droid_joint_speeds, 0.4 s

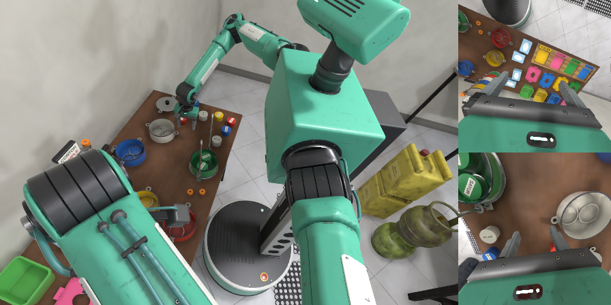R joints 76 61 -113 112 -112 60 -26, 455 -328 879, 0 1 -100, 99 -10 0, 64. L joints 152 73 -129 119 113 -101 42, 427 403 1314, 1 1 -100, 0 100 1, 110. Torso joints 775. Base. Camera 303 505 1747, -7 -62 -78, -99 -6 13

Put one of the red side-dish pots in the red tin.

[-0.02, 0.17, -0.03, -0.52, 0.31, -0.24, -0.92, 0.42, 0.00, 0.00, 0.00, 0.00, 0.00, 0.00, 0.00, 0.00, -0.001, 0.000, 0.000, 0.000]
